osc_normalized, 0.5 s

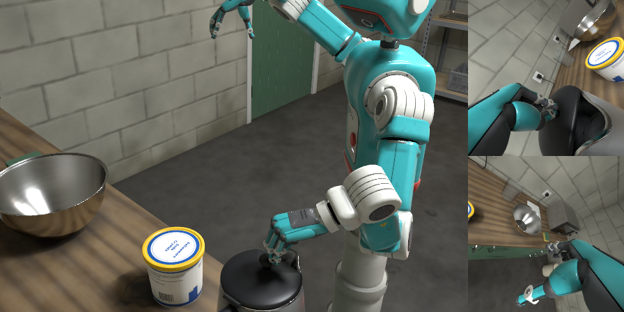R 334 -25 1330, 1 0 -100, 100 -4 1, 63, tips 10 -8 81, 14 69 82, 3 70 83, -8 70 80, -19 69 68. L 276 403 1129, 36 2 -93, -93 -4 -36, 0, tips 10 -29 81, 16 -32 83, 3 -26 78, -8 -31 80, -18 -33 73. Camera 330 919 1585, 0 -87 -49, -100 0 -1

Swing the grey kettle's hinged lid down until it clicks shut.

[0.026, 0.019, -0.006, -0.004, 0.005, -0.001, -1.00, 0.000, 0.000, 0.000, 0.000, 0.000, 0.000, 0.000, 0.000, 0.000, 0.000, 0.000, 0.000, 0.000, 0.000, 0.000, -0.012, 0.012, 0.139, -0.002, 0.003, -0.001, 0.72, -0.004, 0.124, 0.037, 0.006, -0.101, 0.025, -0.011, -0.099, 0.021, -0.020, -0.118, 0.026, -0.033, -0.089, 0.012]
